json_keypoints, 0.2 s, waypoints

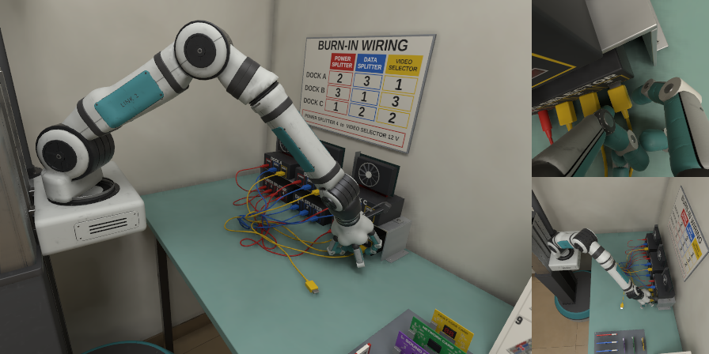R 667 -336 827, 56 6 -83, -81 -20 -56, 39, tips 0 28 99, 25 0 144, 16 22 108, -16 22 108, -16 -2 145. Base. Camera 16 -758 1305, 56 75 -36, 81 -58 6
{"arm": {"points": [599.9, -343.4, 926.1, 690.8, -330.6, 843.3, 643.2, -342.1, 810.4], "thumb": [0.0, 28.3, 99.5], "index": [25.2, -0.5, 143.6], "middle": [15.8, 22.1, 108.2], "ring": [-15.7, 21.9, 108.1], "little": [-16.2, -2.2, 145.0]}, "base": [0.0, 0.0, 0.000]}

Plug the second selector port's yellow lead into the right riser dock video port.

{"arm": {"points": [595.3, -340.6, 928.8, 686.1, -331.8, 845.6, 638.3, -340.0, 813.1], "thumb": [0.0, 27.8, 99.8], "index": [25.0, -0.5, 143.6], "middle": [15.7, 22.1, 108.2], "ring": [-16.0, 21.6, 108.2], "little": [-10.4, 1.9, 144.3]}, "base": [0.1, 0.0, 0.000]}
